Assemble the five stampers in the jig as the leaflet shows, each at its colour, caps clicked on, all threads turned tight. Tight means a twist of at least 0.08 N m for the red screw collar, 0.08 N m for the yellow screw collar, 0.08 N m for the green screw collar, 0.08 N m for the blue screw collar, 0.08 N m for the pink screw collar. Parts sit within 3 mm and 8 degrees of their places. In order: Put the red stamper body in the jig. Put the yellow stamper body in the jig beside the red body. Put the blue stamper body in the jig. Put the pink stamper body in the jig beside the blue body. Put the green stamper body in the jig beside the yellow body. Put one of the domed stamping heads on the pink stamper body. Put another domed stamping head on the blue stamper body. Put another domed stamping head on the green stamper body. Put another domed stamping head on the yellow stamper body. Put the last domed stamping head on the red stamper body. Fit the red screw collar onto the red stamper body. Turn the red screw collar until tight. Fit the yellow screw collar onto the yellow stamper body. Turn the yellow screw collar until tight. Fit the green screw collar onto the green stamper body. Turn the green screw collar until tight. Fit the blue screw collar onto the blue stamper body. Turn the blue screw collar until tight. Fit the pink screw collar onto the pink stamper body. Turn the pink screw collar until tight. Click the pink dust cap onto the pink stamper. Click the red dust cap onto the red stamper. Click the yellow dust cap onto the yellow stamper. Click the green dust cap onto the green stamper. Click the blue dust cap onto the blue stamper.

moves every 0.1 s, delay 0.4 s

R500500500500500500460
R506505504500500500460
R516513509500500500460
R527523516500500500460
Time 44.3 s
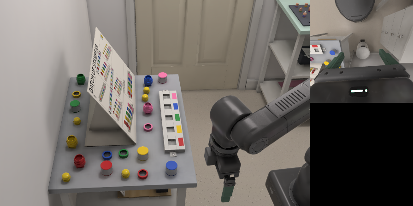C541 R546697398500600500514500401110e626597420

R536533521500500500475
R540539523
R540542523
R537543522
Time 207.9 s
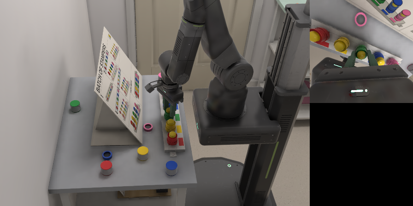C541 R517742514500600500445500584043e529593501

R501499500500457500500
R501499500500448500500
R500500500500445500500
R500500500500444500500
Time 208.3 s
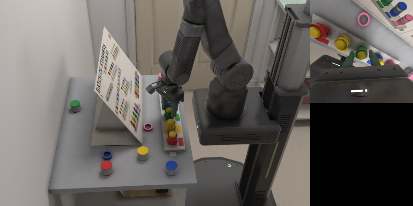C541 R517742514500600500434500575045e529593501

R500500500500444500500
R501500500500444500500
R501500501500445500500
R500500501500445499500
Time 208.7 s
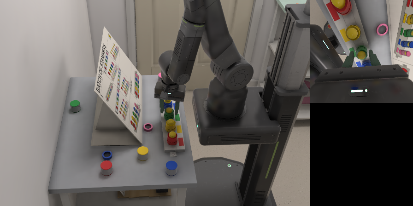C541 R517742514500600500400500509045e529593501

R500500500500444499500
R500500500500444500500
R501499500500444500500
R501499500500444500500
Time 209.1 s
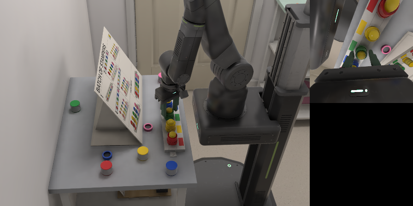C541 R517742514500600500425500433045e529593501

R500500500500444500500
R500500500500445500500
R500500500500445500500
R500500501500444500500
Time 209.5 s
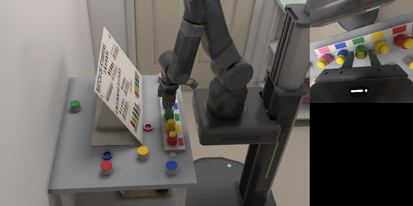C541 R517742514500600500499500400045e529593501

R500500501500444500500
R501500500500444500500
R501499500500444500500
R500499500500444500500
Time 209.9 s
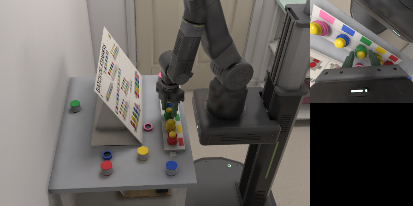C541 R517742514500600500572500431045e529593501

R500500500500445500500
R500500500500445500500
R501500501500444500500
R500500501500444500500
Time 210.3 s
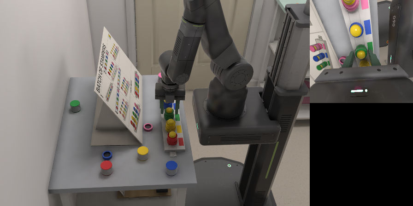C541 R517742514500600500600500506045e529593501

R500500500500444500500
R500500500500446500500
R501500500500455500500
R501499500500466500483
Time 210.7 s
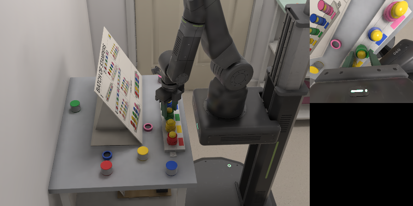C541 R517742514500600500564500577045e529593501

R501499500500481500500
hold
hold
R500500500500502500500
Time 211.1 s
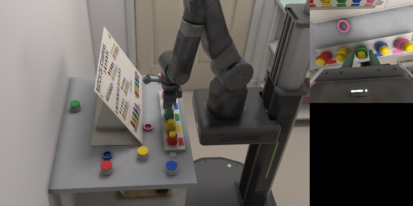C541 R517742514500600500497500600045e529593501

R500500500500514500500
R500501500500530500500
R500501500500544501504
R500501500500552500500
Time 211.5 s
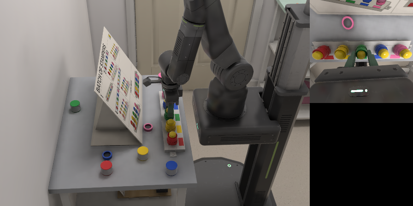C541 R517742514500600500486500599035e529593501

R500501500500555500500
R500501500500556500500
R501501500500556500500
R501501500500556500500
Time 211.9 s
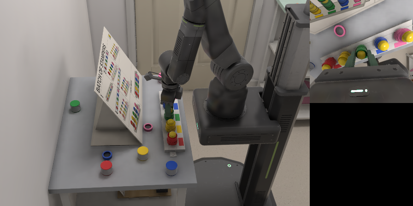C541 R517742514500600500534500594035e529593501

R501501500500556500500
R501501500500556500500
R501501500499556500500
R501501500499556499500
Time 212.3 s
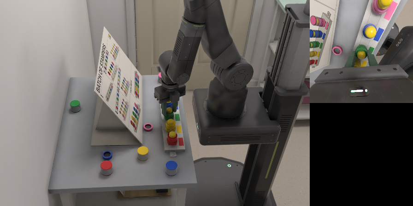C541 R517742514500600500592500539035e529593501

R501501499499556499500
R501501499500556500500
R501501499500556500500
R501501499499557500500
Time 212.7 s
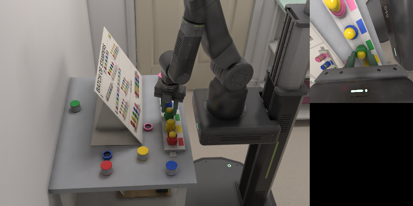C541 R517742514499600500591501460035e529593501

R501501499499557500500
R501501499499556500500
R501501499499556500500
R500501499499556500500
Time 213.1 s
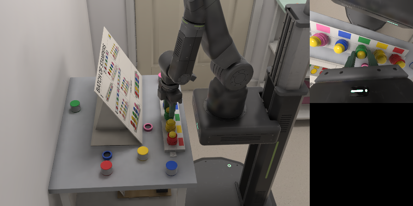C541 R517742514499600501533501406035e529593501

R500501499499556500500
R500500499499556501500
R500500499499556501500
R500501499499556500500
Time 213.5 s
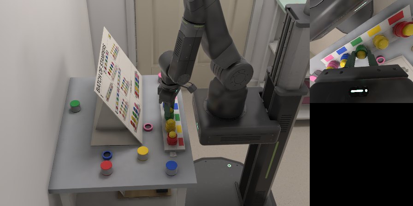C541 R517742514500600501453501412035e529593501

R500501499500556500500
R500500499500556501500
R500501499500556501500
R500501499499554501500
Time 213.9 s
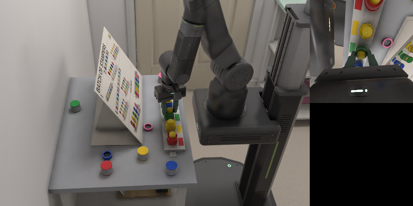C541 R517742514500600500403500475035e529593501

R500501500500545500500
R500501500500534500500
R500501500500519500500
hold
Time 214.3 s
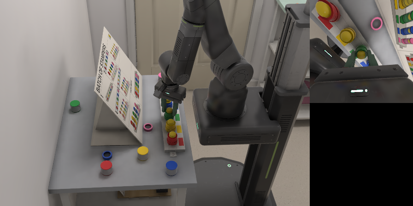C541 R517742514500600500416500554035e529593501

hold
R500500500500500500510
hold
hold
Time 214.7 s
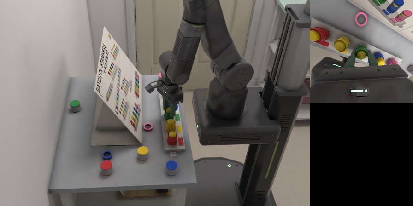C541 R517742514500600500445500583035e528593501

hold
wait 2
R501500500500498501500
R501500500500485501500
R500500500500469500500
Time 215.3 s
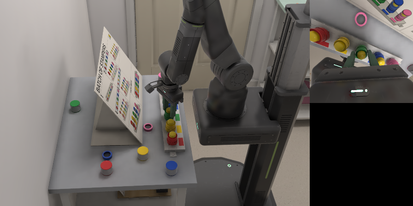C541 R517742514500600500445500584045e528593501

R500500500500455500500
R500499500500446500500
R501499500500443500500
R501500500500442500500
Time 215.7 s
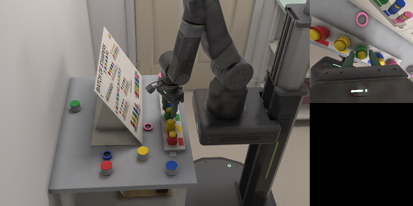C541 R517743514500600500438500578045e528593501

R501500500500442500500
R500500501500443500500
R500500501500453500500
R500500500500465500483
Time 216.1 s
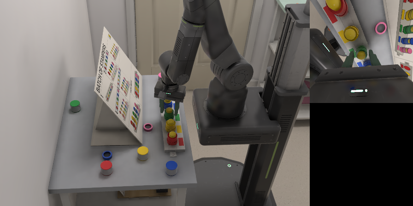C541 R517742514500600500401500516045e529593501

R500500500500481500500
R500500500500493500500
hold
hold
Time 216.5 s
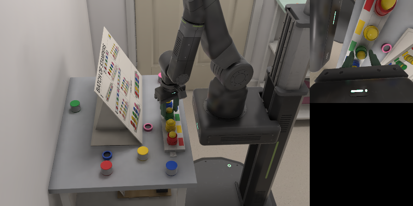C541 R517743514500600500419500441045e528593501

hold
R500499500500502500500
R500500500500515500500
R500500500500530500504
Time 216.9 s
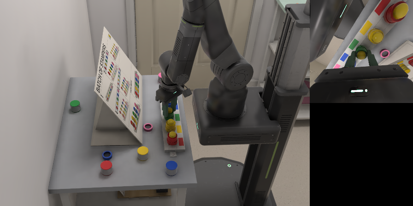C541 R517743514500600500431500428035e528593501

R500500500500543500500
R500500500500549500500
R500500500500544500500
R500500500500535501500
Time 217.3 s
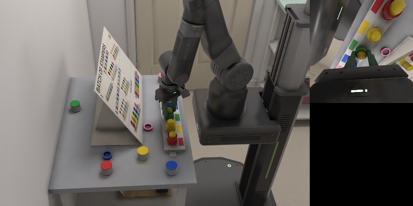C541 R517743514500600500421500439035e528593501

R500500500500534501500
R500500500500537500500
R500500500500533500500
R500500500500526500500
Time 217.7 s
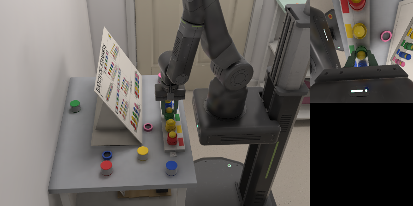C541 R517743514500600500400500498035e528593501

R501500500500517500500
R501500500500510500500
R501500500500506500500
hold
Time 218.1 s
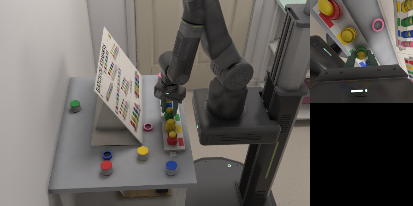C541 R517743514500600500410500544035e528593501

hold
R501500501500501500512
hold
hold
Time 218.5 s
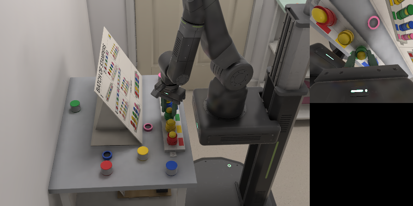C541 R517743514500600500416500555035e528593501

hold
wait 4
R500499500
R499489498500499500500
R498479495500495500507
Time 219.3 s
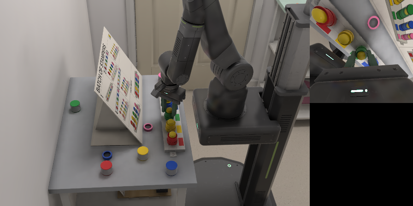C541 R517743514500600500416500555035e528593501

R491476485499482500500
R482480474499469500500
R474487463499458500500
R470493456499451500500
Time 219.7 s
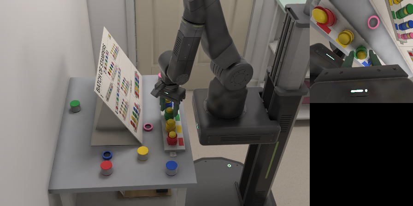C541 R517741514500600500416500555047e531592502

R469498452499449500500
R469501451499449500500
R467503451499448500500
R465504450499448500500
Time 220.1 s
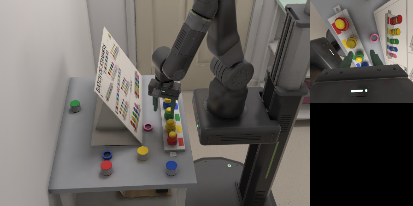C541 R510733504500600499401500516054e543588502

R465505450499448500500
R465505450499449500500
R464506455499449499500
R463507463499450499500
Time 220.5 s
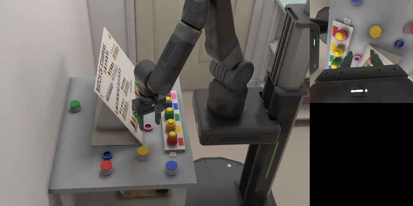C541 R496733483501600499417500444054e537592492

R463508480499454500500
R465509498500459501500
R470511517499466502500
R475514528499473502500
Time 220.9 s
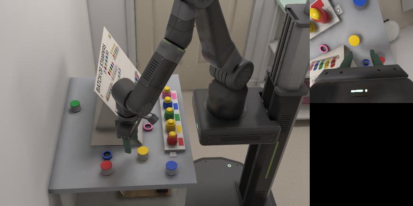C541 R481735461503600500479500402054e527599480

R482516526499482502500
R489517517499490502500
R495511508500495501500
R499504504
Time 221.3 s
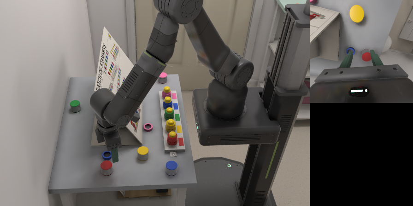C541 R466740458502600501539500408054e517607477

hold
hold
R501499500
hold
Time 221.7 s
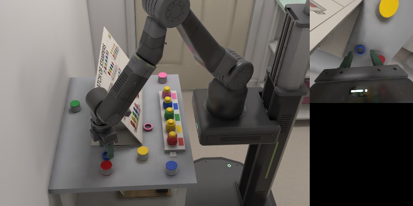C541 R460746466500600500555500417054e510611478

hold
R502499501
hold
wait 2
R501506501
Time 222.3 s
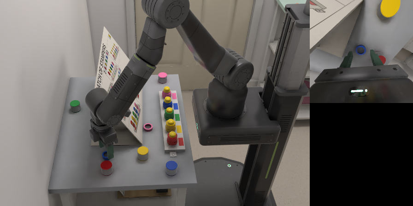C541 R460746466500600501556500417054e510611478

R501512501
R501513501
R501510501
R501506501
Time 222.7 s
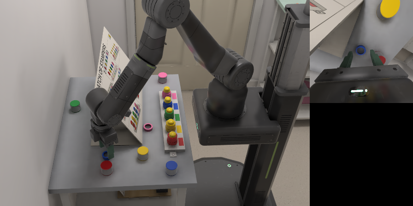C541 R461746466500600501556500417054e510611478

R501503501499500500474
R501501501
R501500501
hold
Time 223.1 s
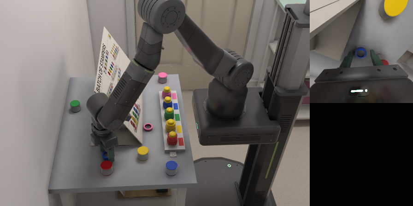C541 R461752466500600501556500417054e508614477

hold
hold
R501498501
R504488500500497500500
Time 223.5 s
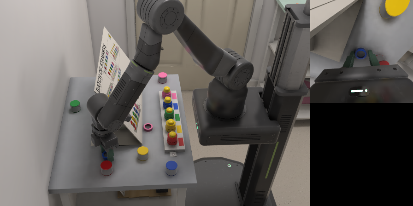C541 R461752466500600500556500417035e507614476

R509478499501491500500
R519474497501479500500
R528476495501467499500
R534480496502462498500
R536483500502461498500
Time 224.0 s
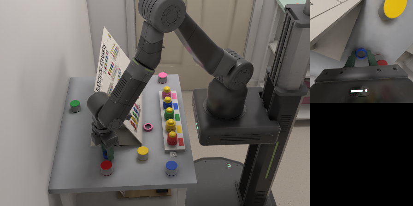C541 R462749466500600500558500419035e508613477

R540483508501459499500
R544482518501458500500
R544483531500458500500
R541485542499459500500
